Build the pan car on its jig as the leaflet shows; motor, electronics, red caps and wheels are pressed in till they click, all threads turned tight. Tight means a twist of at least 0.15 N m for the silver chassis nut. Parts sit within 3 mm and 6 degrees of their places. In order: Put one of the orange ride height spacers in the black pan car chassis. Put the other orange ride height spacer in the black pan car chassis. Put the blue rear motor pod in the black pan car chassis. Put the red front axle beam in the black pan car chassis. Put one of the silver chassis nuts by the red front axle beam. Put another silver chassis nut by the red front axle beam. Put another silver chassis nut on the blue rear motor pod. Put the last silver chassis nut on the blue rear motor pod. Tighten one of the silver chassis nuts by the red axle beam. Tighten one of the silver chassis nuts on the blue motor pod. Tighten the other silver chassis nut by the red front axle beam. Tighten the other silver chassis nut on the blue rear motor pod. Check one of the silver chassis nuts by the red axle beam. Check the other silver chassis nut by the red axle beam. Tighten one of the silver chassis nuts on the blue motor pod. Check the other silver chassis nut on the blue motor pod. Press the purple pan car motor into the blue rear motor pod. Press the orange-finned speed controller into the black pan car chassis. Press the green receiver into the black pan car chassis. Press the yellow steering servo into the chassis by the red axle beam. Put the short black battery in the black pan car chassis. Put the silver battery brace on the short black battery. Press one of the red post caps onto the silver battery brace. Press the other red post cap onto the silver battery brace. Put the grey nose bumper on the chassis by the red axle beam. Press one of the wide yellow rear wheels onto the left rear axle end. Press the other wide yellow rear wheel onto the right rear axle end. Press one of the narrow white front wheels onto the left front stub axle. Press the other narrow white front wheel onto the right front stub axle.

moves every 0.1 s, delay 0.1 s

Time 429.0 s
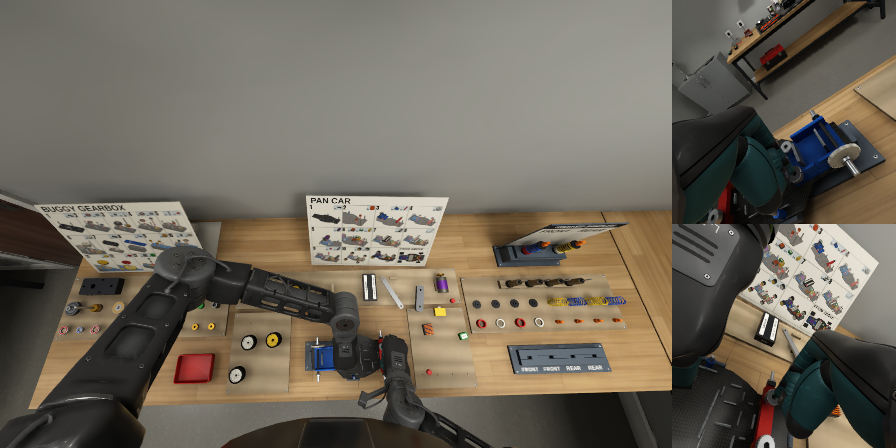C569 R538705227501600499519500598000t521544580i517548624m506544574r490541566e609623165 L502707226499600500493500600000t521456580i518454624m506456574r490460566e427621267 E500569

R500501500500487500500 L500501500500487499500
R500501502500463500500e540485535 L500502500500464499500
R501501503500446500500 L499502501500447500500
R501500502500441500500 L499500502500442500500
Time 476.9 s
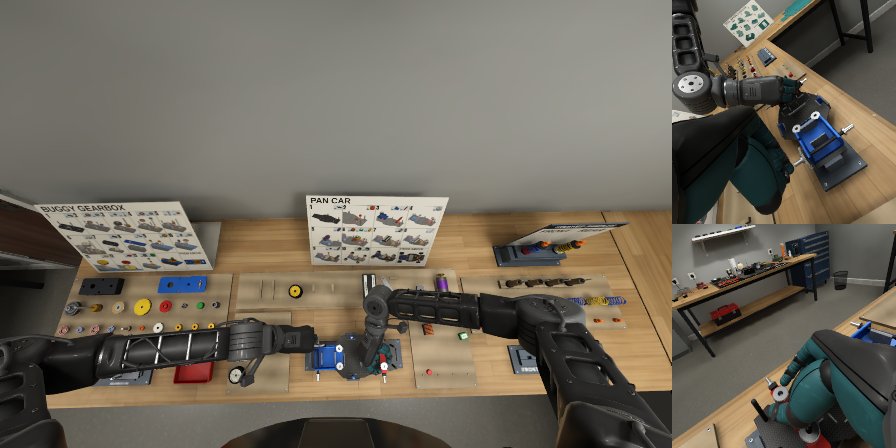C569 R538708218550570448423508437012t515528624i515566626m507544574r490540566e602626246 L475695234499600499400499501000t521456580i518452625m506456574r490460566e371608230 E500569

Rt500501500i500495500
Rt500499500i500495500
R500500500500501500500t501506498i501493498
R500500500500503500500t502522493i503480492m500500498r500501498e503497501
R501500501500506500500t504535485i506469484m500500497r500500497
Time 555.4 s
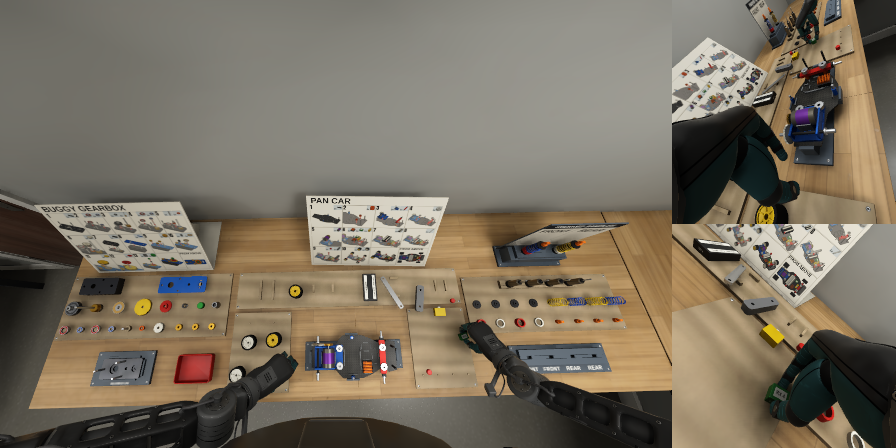C569 R610720235502600499475502597008t515529624i516560625m506544568r490540560e641588196 L464697215499600499418499443017t515476624i515430625m506457574r490460566e365604197 E500569

hold
Ri501490497m500500497r500501498
R499493500
R498479500t501509498m500501498r500501499
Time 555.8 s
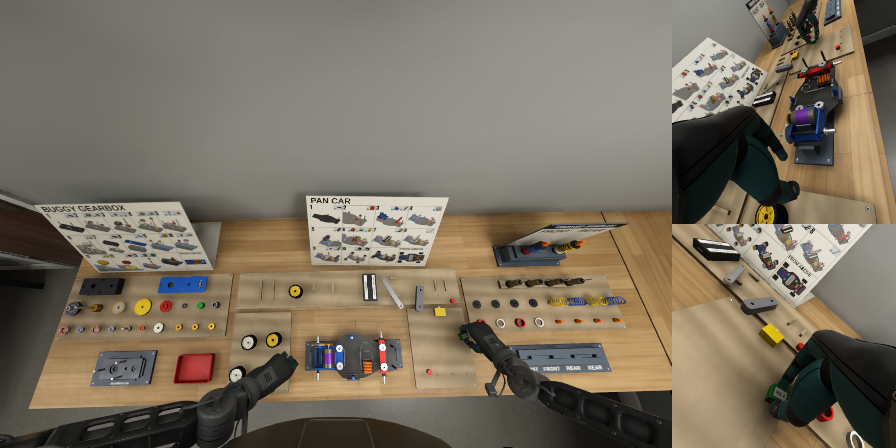C569 R610720235502600499475502597008t515529624i516560626m506544565r490541557e641588196 L464697215499600499418499443017t515476624i515430625m506457574r490460566e365604197 E500569

R495463500
R488452499
R474453498500502500500
R456467496500504500500
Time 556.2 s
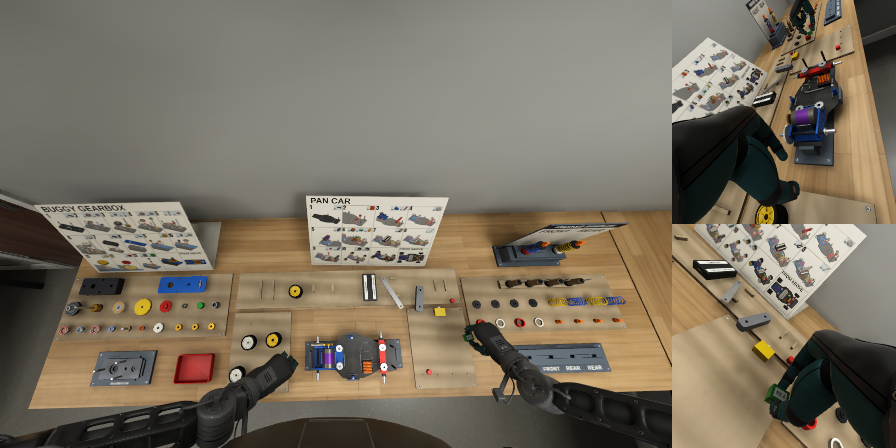C569 R607706235502600499475502597008t515529624i516559626m506545563r490542556e644575207 L464697215499600499418499443017t515476624i515430625m506457574r490460566e365604197 E500569

R442483494500505500500
R436493494500505500500
R435498494501505500500
R435500494501505501500
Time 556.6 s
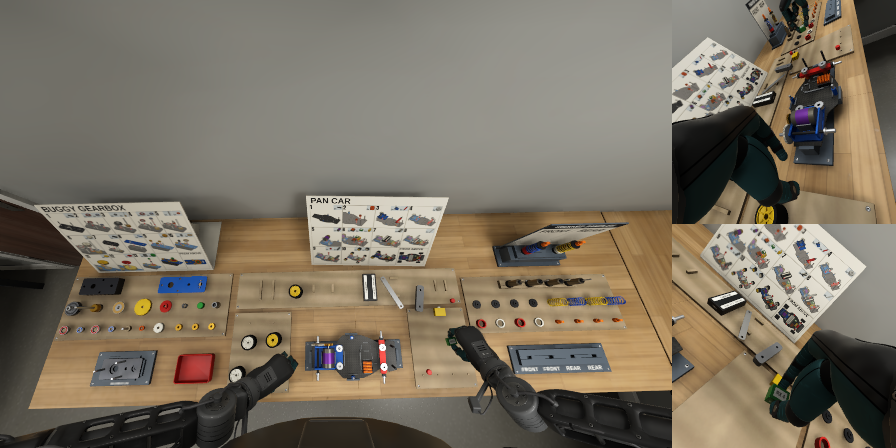C569 R588697233502600499480501598008t515529624i516559626m506545563r490542556e644578204 L464697215499600499418499443017t515476624i515430625m506457574r490460566e365604197 E500569

R435500494500505501500e475560451
R436500495500505500500e466561456
R436500495500504500500e458559460
R435500494500504500500e450556464
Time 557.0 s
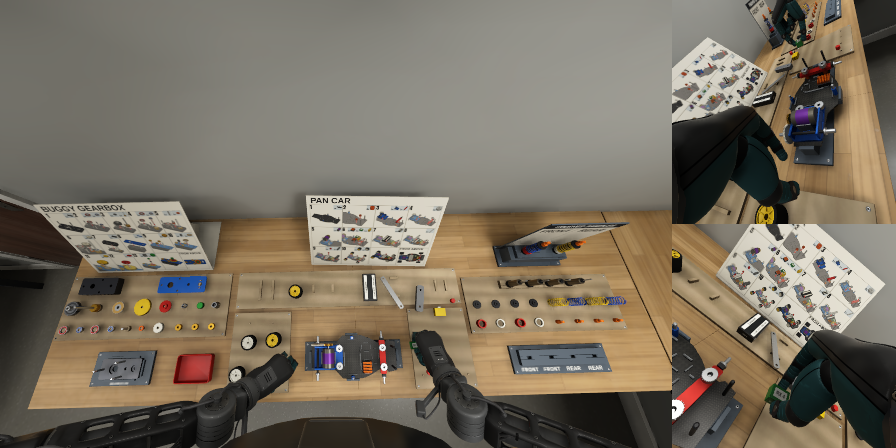C569 R557696231502600500489501599008t515529624i516559626m506545563r490542556e633600184 L463695216499600499418499443017t515476624i515430625m506457574r490460566e364602199 E500569

R440507495500505500500e447551471
R449519496500504501500
R463528497500503501500
R480529498
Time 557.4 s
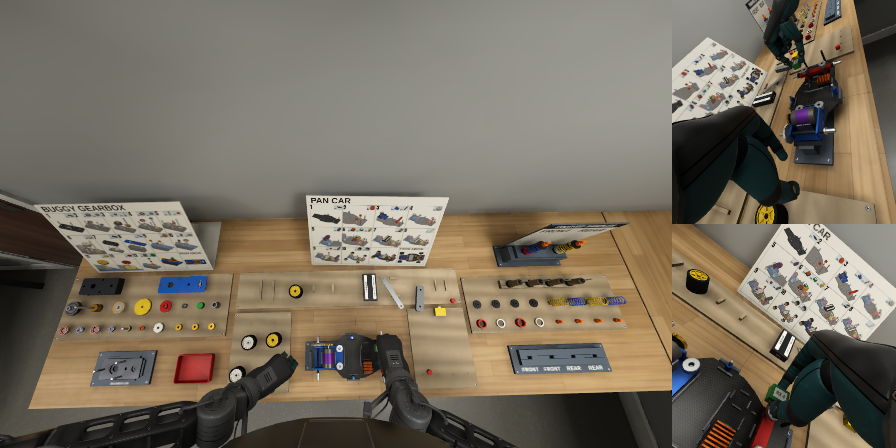C569 R534698229502600499495501600008t515529624i516559626m506545563r490542556e611622172 L463695216499600499418499443017t515476624i515430625m506457574r490460566e364602199 E500569

R493522499
R500511499500500500500
R501503500
hold
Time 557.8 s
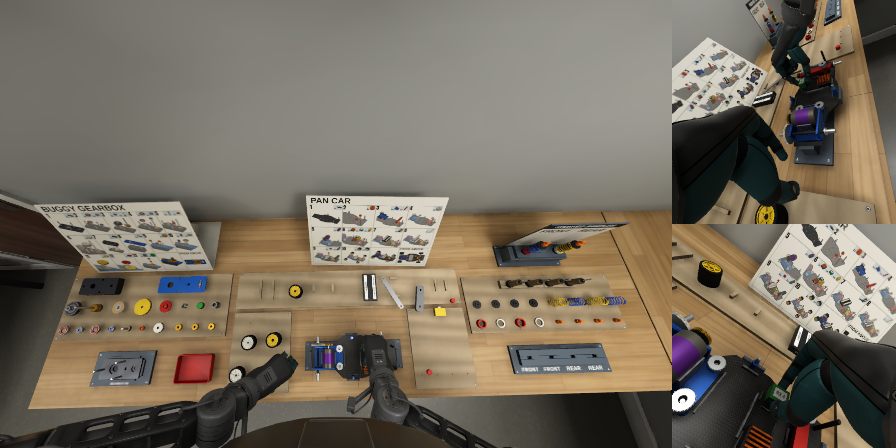C569 R526709228502600500496500600008t515529624i516559626m506545563r490542556e604627171 L463695216499600499418499443017t515476624i515430625m506457574r490460566e364602199 E500569

R500500500
R500501500501500500500
R499503499502501501500
R498504499503501501500
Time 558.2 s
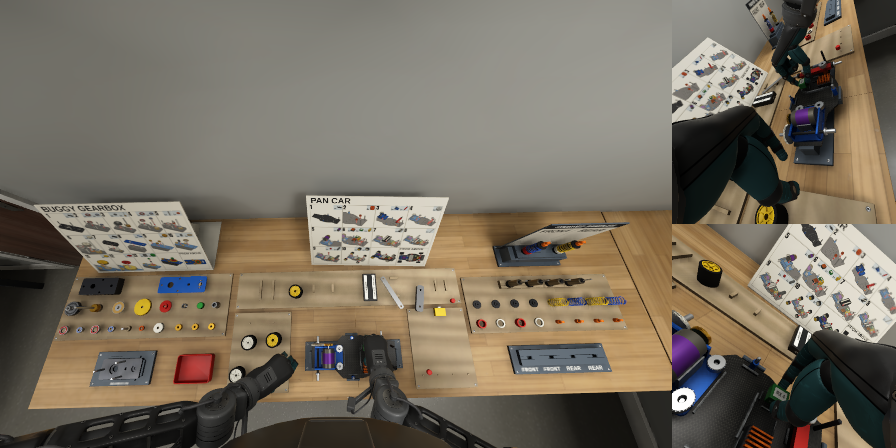C569 R526709229502600500497500600008t515529624i516559626m506545563r490542556e604627170 L463695216499600499418499443017t515476624i515430625m506457574r490460566e364602199 E500569

hold
R500502500
R501506500
R501507500
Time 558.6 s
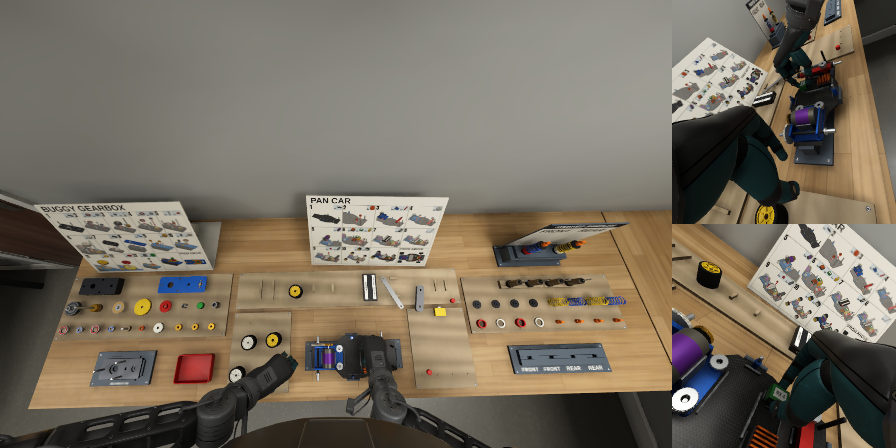C569 R526711228501600503497497600008t515529624i516559626m506545563r490542556e603627170 L463695216499600499418499443017t515476624i515430625m506457574r490460566e364602199 E500569

R500504500
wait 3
Rt501508499i501492498r500501500
Rt500503499i500497499r500501500
Rt500499500i500501500r500499500
Rt500497500i500503500r500499500
Rt500495500i499505500
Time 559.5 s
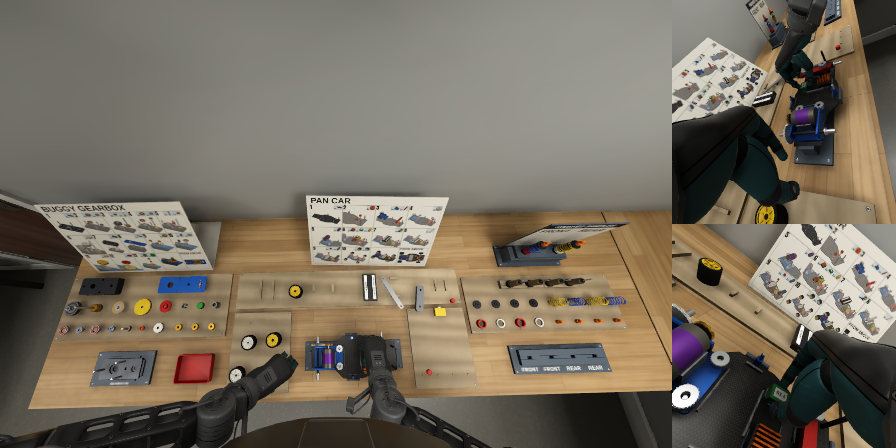C569 R526712228501600503497497600010t515528624i515561626m506545563r490542556e603627170 L463695216499600499418499443017t515476624i515430625m506457574r490460566e364602199 E500569

Rt500493500i499510499m500500503r500499504
Rt500497500i500508500m500499506r500498506
Rt500501500i500504500m500499504r500499507
Rm500499506r500499505
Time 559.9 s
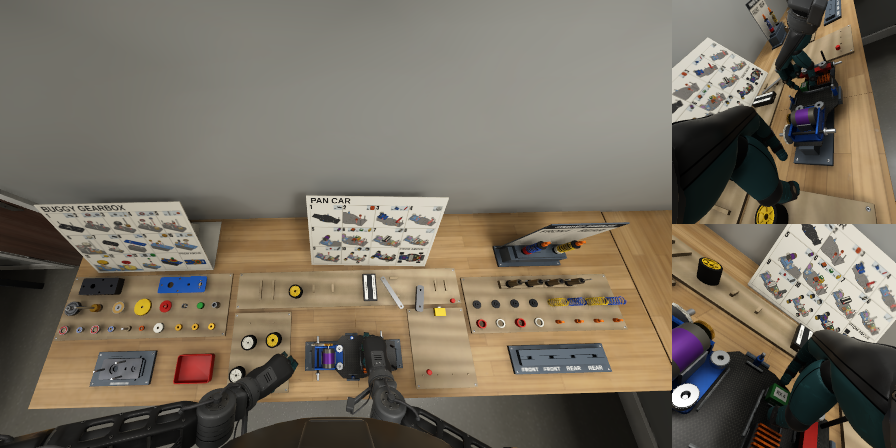C569 R526712228501600503497497600020t515522624i515569625m506545566r490541560e603628170 L463695216499600499418499443017t515476624i515430625m506457574r490460566e364602199 E500569

R500495500m500499505r500500504
R500490499m500500505
R500489499
R500491500
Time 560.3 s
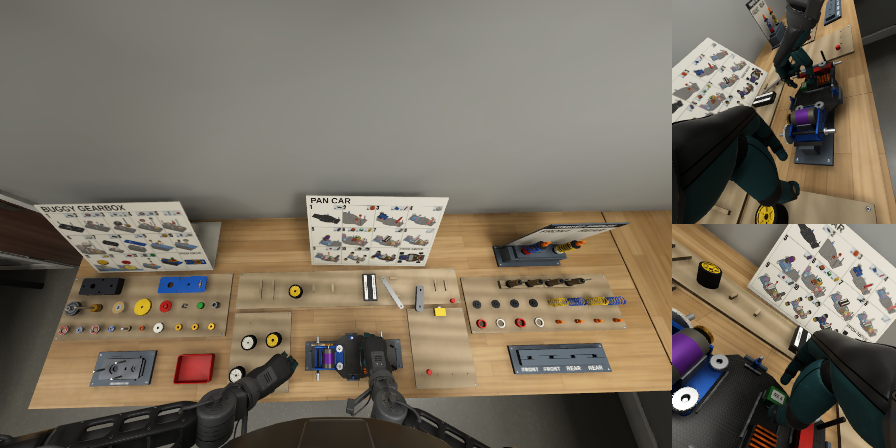C569 R526710228501600503497497600018t515524624i515570626m507543573r490540566e603627170 L463695216499600499418499443017t515476624i515430625m506457574r490460566e364602199 E500569

R499494506499500500500
R499498512498500500500
R499500514498500500500
R500500512498500500500
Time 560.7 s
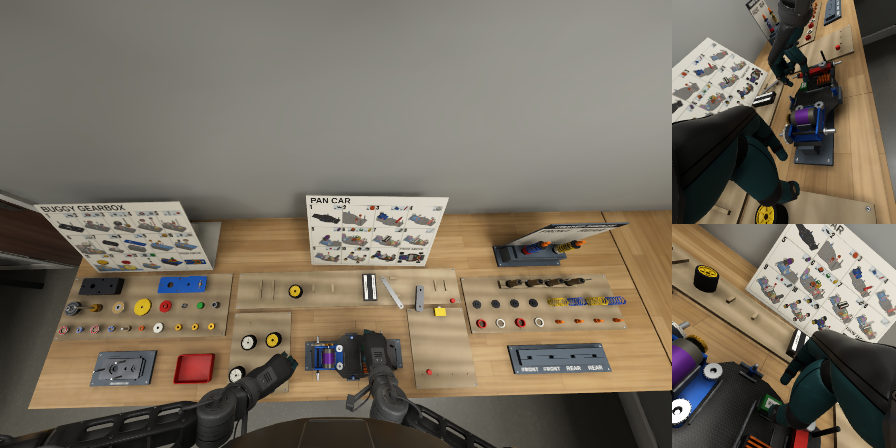C569 R525708231501600501497499600018t515524624i515570626m507544574r490540566e603627170 L463695216499600499418499443017t515476624i515430625m506457574r490460566e364602199 E500569

R500501507
R500503503
R500505500
R500506499
